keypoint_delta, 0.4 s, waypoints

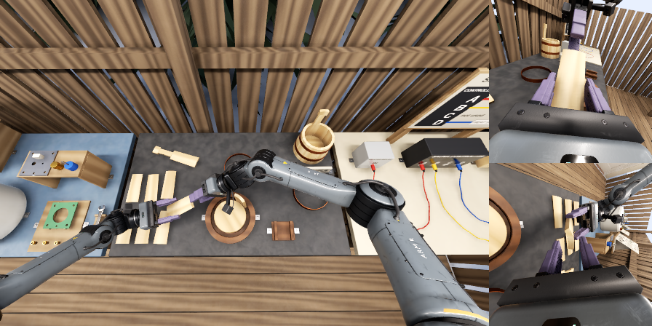R -168 683 167, -78 58 -21, -56 -81 -15, 36. L -264 742 140, 96 5 26, 26 0 -97, 55. Base. Head 0 66. Camera 1713, 0 91 41, 100 0 0

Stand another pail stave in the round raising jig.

R466526490 L500500500498500509503500490 B500500500
